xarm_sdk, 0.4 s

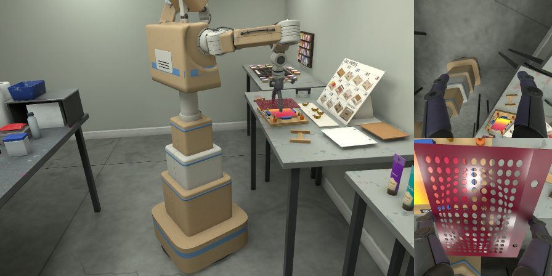R 332 -334 927, 0 0 -100, -52 -85 0, 126, tips 0 -89 136, 0 86 137. L 392 428 1130, 0 0 -100, 99 -12 0, 126, tips 0 75 146, 0 -74 147. Base. Camera -728 -1414 1412, 46 79 -40, 85 -53 -6
right.set_servo_cartesian([331.9, -334.1, 927.3, -180.0, 0.2, -31.5])
right.set_gripper_position(850)
right.move_thumb(0.0, -89.0, 135.9)
right.move_index(0.0, 86.2, 137.1)
left.set_servo_cartesian([391.8, 427.6, 1130.5, -179.9, 0.0, 83.3])
left.set_gripper_position(850)
left.move_thumb(0.0, 74.6, 146.0)
left.move_index(0.0, -74.0, 146.6)
base.move(0.0, 0.0, 0.0)

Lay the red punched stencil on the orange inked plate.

right.set_servo_cartesian([338.7, -304.9, 927.1, -179.9, -0.1, -13.7])
right.move_thumb(0.0, -43.8, 148.3)
right.move_index(0.0, 18.7, 145.1)
left.set_servo_cartesian([391.7, 427.4, 1130.6, -179.9, -0.1, 83.3])
base.move(0.0, -0.1, 0.0)
